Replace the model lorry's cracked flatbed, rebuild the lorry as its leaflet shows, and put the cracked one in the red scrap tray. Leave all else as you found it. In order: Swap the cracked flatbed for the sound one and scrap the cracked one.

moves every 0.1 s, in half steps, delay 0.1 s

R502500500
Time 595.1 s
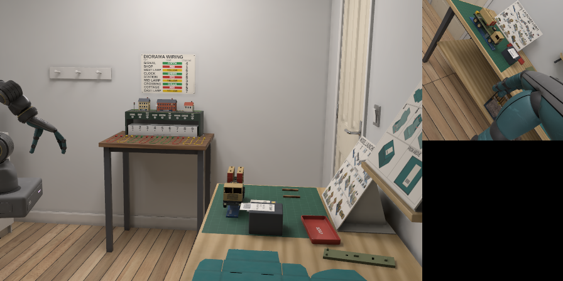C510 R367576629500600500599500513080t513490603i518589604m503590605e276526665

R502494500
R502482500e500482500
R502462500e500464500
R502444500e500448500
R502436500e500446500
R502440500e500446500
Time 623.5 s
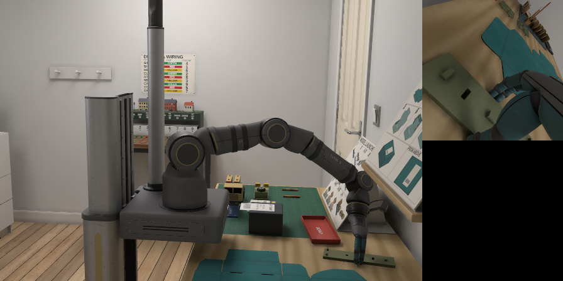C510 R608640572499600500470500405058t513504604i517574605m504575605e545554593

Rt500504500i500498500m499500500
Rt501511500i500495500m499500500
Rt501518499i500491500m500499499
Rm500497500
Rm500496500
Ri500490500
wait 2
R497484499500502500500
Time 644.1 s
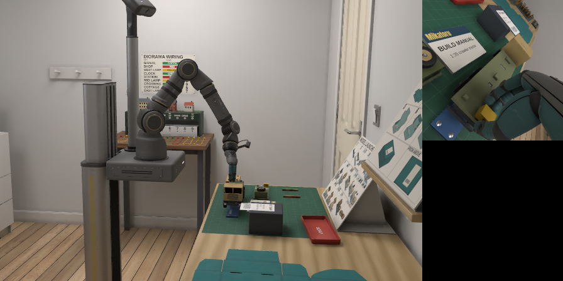C510 R524623727501600502494502400026t513520604i518558605m503559605e475513755

R533460525500502500500
R558472546t500499500
R582496566499504503500
R596514577498504501500
R601530584498506501500
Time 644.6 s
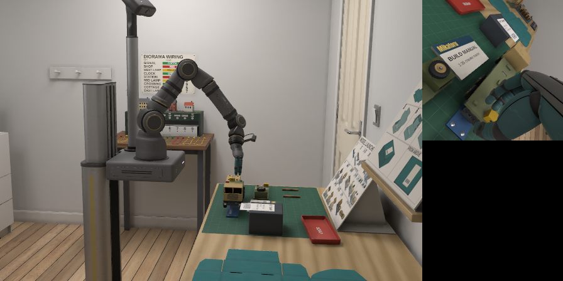C510 R532617734500600502492502400029t513519604i518560605m503560605e476514756

R604536585
R603538583500506500500
R601536579
R586532569499504498500
R568526555
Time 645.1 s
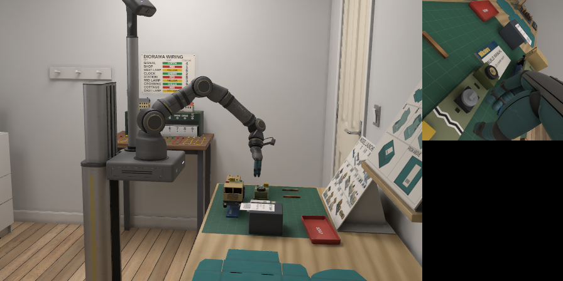C510 R554624752499600500488500401029t513519604i518560605m503560605e491534764

R541516532499502498500
R520506515
R505500502
hold
hold
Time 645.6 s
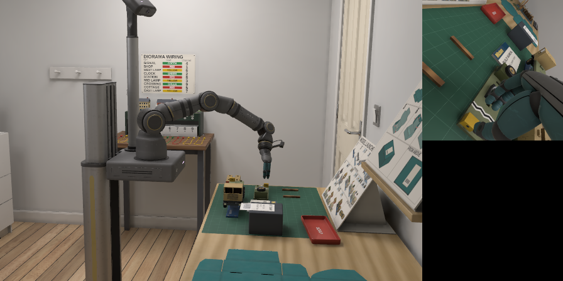C510 R563627760500600500487500401029t513519604i518560605m503560605e496547767

R501524497502498499500
R500546500t500503500i500498500m500497500
R500560500t500505500i500496500m500495500
R500550500t500505500i500496500m500495500
R499530498t500504500i500496500m500495500
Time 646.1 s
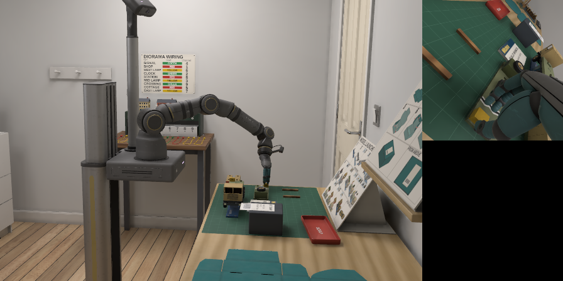C510 R563635760500600500488500401023t513522604i518557605m503557605e497550767

Rt500504500i500496500m500495500
Rt500499500i500499500m500499500
R499500498t500504499i500497499m500498499
Rt501508498i500495499m500497499
Rt501511497i500493498m500496499
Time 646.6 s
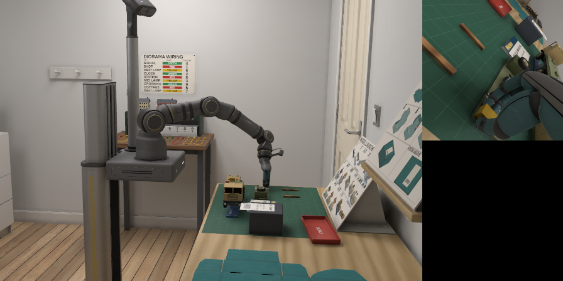C510 R563638760500600500488500401014t513526604i518553605m503552605e498553767

hold
hold
R498484496
R493468490
R476452471
